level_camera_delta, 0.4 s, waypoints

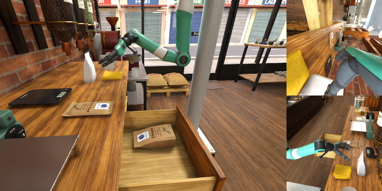R -237 170 837, -85 51 -11, 13 0 -99, 119, tips 21 -14 152, 30 130 153, 5 130 155. Camera 1182, 0 44 90, 100 1 0

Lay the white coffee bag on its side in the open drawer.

R460515537500502501500t500500500i500500500m500500500
